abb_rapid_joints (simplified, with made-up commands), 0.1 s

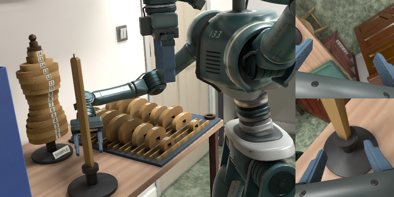R joints 44 27 -45 69 97 -72 106, 529 -78 116, -2 80 -60, 100 2 0, 67. L joints -2 121 31 114 -50 100 -143, 316 327 468, 0 0 -100, 0 100 0, 110. Torso joints 487. Base. Camera 436 1084 654, -10 -95 -31, -99 13 -8
T_ROB_R: MoveAbsJ [43.7,27.4,-44.7,69.5,97.1,-71.7,105.6], v10, fine, tool0;
T_ROB_R: g_MoveTo 67.1;
T_ROB_L: MoveAbsJ [-1.8,120.8,31.5,113.6,-49.6,100.4,-143.2], v10, fine, tool0;
T_ROB_L: g_MoveTo 110.0;
Set_torso [487.4];
Set_base [0.0,0.0,0.0];

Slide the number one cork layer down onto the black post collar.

T_ROB_R: MoveAbsJ [43.5,27.9,-44.6,70.2,97.1,-71.6,106.0], v30, fine, tool0;
T_ROB_R: g_MoveTo 33.1;
